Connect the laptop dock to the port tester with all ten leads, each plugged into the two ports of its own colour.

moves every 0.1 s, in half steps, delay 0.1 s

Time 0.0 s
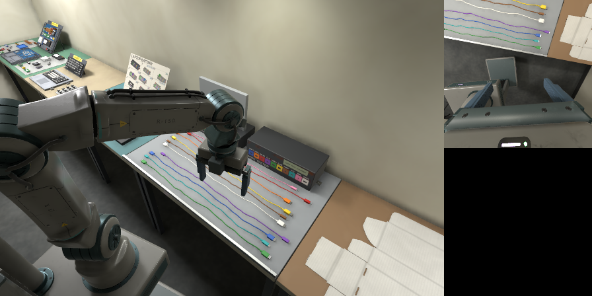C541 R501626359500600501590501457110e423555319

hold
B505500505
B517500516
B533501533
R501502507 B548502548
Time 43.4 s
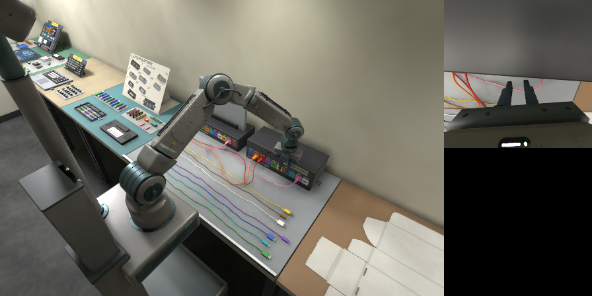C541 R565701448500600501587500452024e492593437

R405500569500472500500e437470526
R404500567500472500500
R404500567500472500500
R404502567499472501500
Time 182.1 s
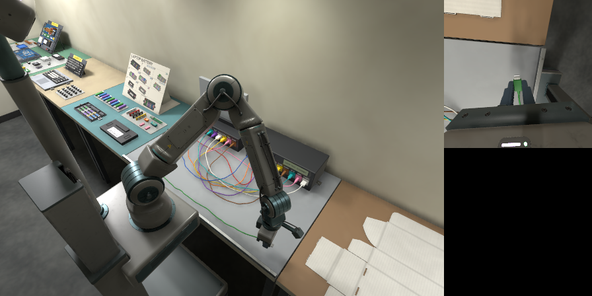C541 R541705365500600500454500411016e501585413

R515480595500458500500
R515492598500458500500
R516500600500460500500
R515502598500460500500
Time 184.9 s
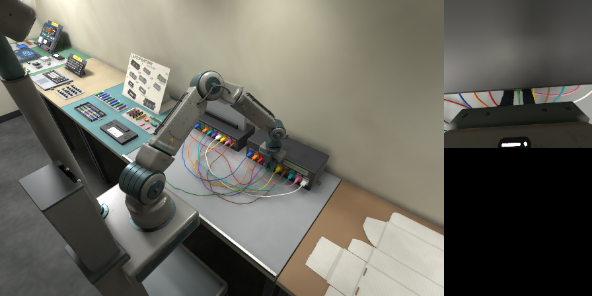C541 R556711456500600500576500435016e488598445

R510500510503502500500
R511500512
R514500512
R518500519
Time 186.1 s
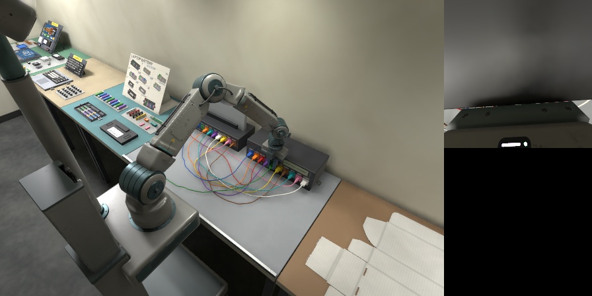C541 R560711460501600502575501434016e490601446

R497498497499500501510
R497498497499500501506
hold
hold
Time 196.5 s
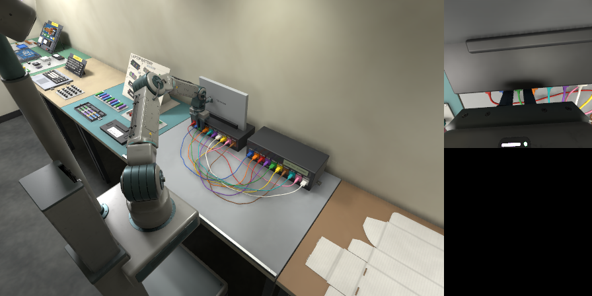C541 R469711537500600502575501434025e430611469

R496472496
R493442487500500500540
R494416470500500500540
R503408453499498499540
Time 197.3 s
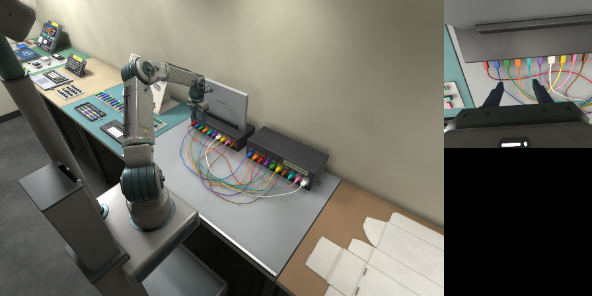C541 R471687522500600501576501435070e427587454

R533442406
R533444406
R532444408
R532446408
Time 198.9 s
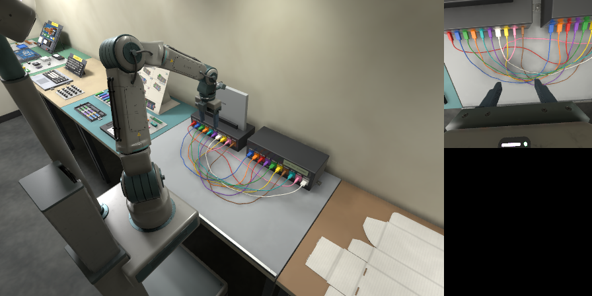C541 R486662479500600500577500436070e432563423

hold
hold
hold
hold
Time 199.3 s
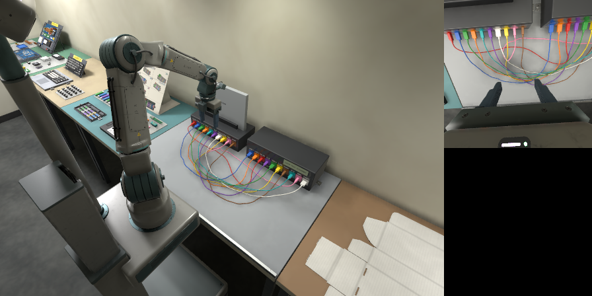C541 R486662479500600500577500436070e432563423

done
